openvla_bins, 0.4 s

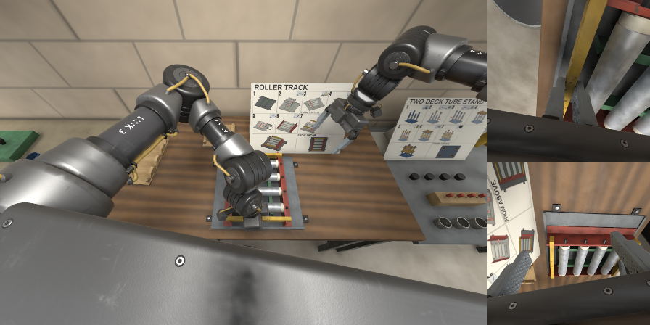R 285 -87 601, -33 59 74, 30 80 -51, 110. L 51 190 585, 26 52 81, 1 -84 54, 12. Base. Head 10 57. Camera 662, 0 -54 -84

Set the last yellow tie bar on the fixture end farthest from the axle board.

128 128 128 128 128 128 254 127 131 132 128 128 128 1 128 128 128 128 128
